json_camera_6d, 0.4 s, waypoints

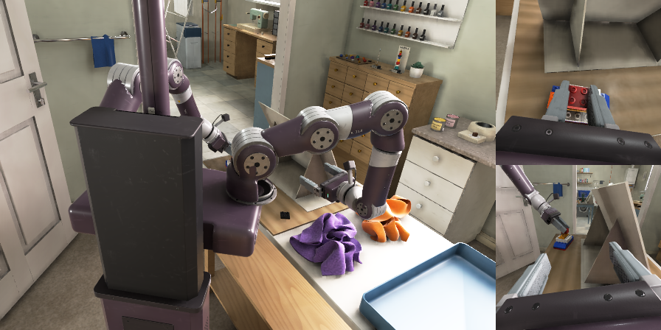R 219 30 1145, -53 -38 76, 83 -40 39, 94. L -45 -48 1429, 70 50 51, 26 48 -84, 31. Base. Camera 1549, 5 -87 -49
{"right": {"position": [0.219, 0.030, 1.145], "rotation": [-0.159, -0.836, -0.526, 0.831, -0.401, 0.386], "gripper": 0.094}, "left": {"position": [-0.045, -0.048, 1.429], "rotation": [0.663, -0.718, -0.211, 0.260, 0.485, -0.835], "gripper": 0.031}, "base": [0.000, 0.000, 0.000]}

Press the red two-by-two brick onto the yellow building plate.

{"right": {"position": [0.219, 0.030, 1.145], "rotation": [-0.159, -0.835, -0.526, 0.831, -0.401, 0.385], "gripper": 0.094}, "left": {"position": [-0.044, -0.043, 1.432], "rotation": [0.663, -0.718, -0.211, 0.261, 0.485, -0.835], "gripper": 0.000}, "base": [0.000, 0.000, 0.001]}
